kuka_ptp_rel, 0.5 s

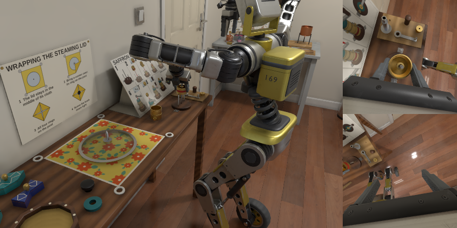R joints -11 123 30 107 126 -94 30, 354 -337 334, 0 0 -100, 0 -100 0, 110. L joints 104 35 -118 117 -93 37 7, 393 20 102, 13 -48 -87, -97 -25 0, 53. Torso joints 372. Base. Camera -379 1035 645, 56 -68 -48, -77 -64 1

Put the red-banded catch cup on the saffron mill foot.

R: PTP_REL {A1 0.16, A2 0.25, A3 0.22, A4 -0.50, A5 0.35, A6 -0.47, A7 -0.21}
L: PTP_REL {A1 -5.90, A2 -2.61, A3 -4.40, A4 -3.34, A5 -9.21, A6 -5.34, A7 3.97}
L: GRIP(42.8)
SET_torso({t1 -3.8})
